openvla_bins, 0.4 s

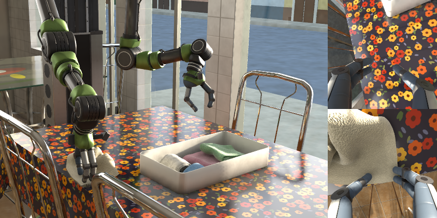R -247 201 1489, 0 97 23, 50 20 -84, 46, tips 0 -32 146, 12 31 146, -12 31 147. L 157 -13 1959, 30 95 -7, -94 28 -21, 46, tips 0 32 145, 12 -31 147, -12 -31 147. Base. Camera 1391, 2 -96 -26

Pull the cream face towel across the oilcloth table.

127 131 129 128 128 128 93 128 128 128 128 128 128 128 128 128 128 128 128 128 128 128 94 128 128 128 128 128 128 128 128 128 128 128 128
